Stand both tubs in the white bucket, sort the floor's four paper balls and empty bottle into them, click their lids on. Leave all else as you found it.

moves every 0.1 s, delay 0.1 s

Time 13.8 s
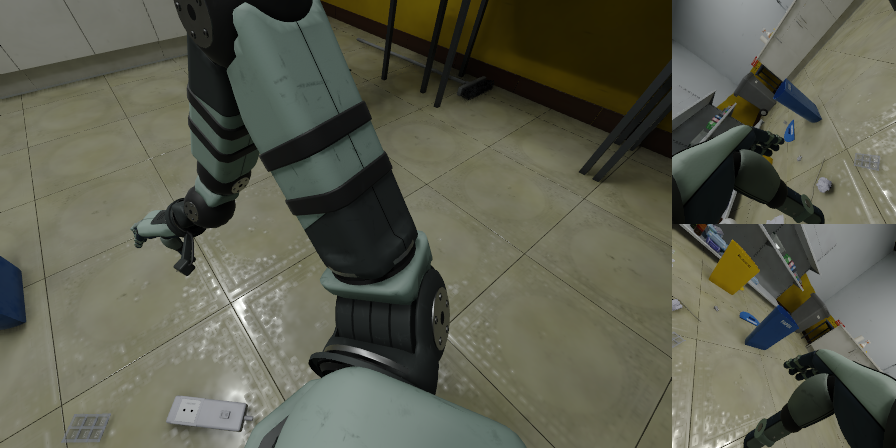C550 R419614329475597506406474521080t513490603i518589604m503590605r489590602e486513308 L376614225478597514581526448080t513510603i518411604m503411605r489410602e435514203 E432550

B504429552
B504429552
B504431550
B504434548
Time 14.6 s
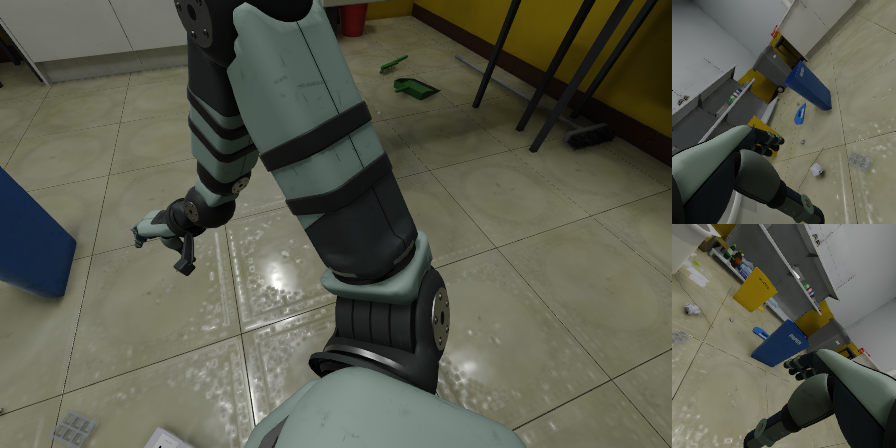C550 R419614329475597506406474521080t513490603i518589604m503590605r489590602e486513309 L376614225478597514581526448080t513510603i518411604m503411605r489410602e435514203 E432550

B502451536
B502454533
B502459529
B502463527
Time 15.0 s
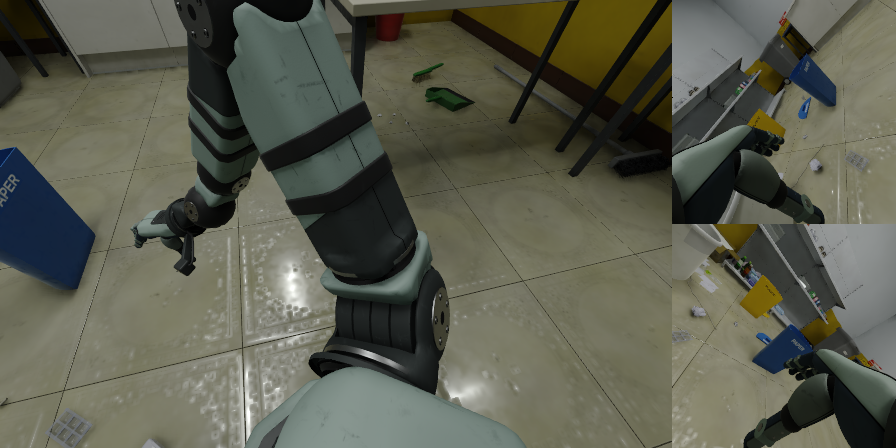C550 R419614329475597506406474521080t513490603i518589604m503590605r489590602e485513310 L376614225478597514581526448080t513510603i518411604m503411605r489410602e436514204 E432550

B501469523
B500474520
B500479516
B501483512
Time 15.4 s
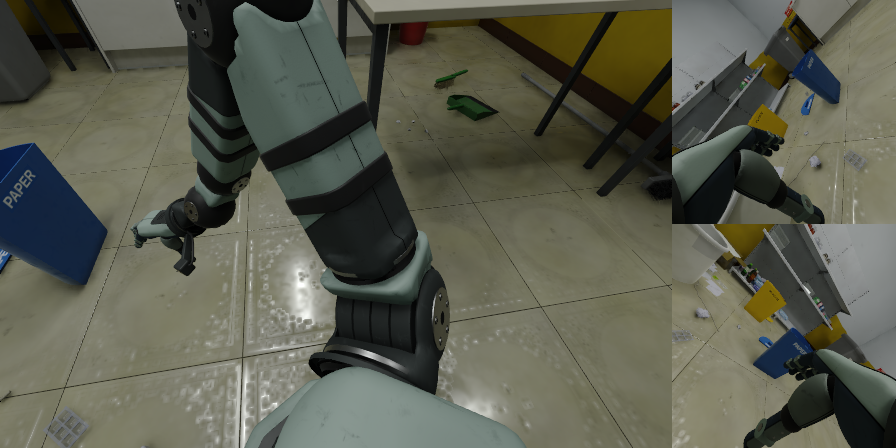C550 R419614329475597506406474521080t513490603i518589604m503590605r489590602e485513310 L376614225478597514581526448080t513510603i518411604m503411605r489410602e436514204 E432550

B501489508
B500495504
B501497502
B505495502
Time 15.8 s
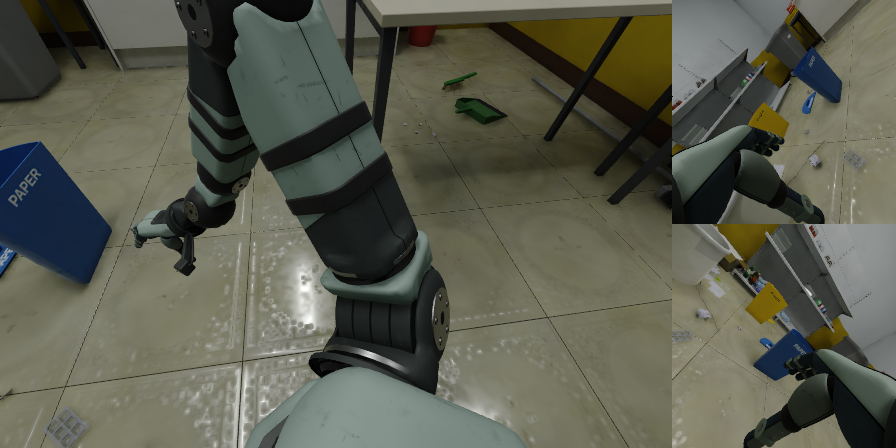C550 R419614329475597506406474521080t513490603i518589604m503590605r489590602e486513311 L376614225478597514581526448080t513510603i518411604m503411605r489410602e437514205 E432550

B510491504
B516487507
B522483510
B527478513
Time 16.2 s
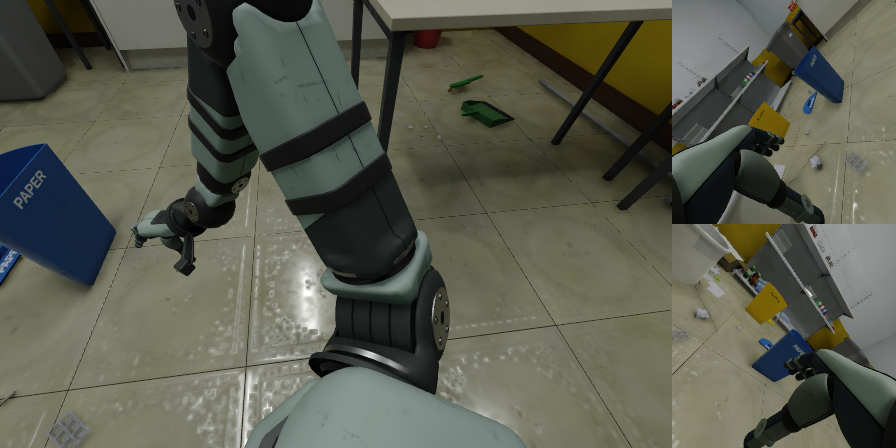C549 R419614329475597506406474521080t513490603i518589604m503590605r489590602e486513311 L376614225478597514581526448080t513510603i518411604m503411605r489410602e437514204 E432550

B531474515
B535471516
B540468518
B544465520
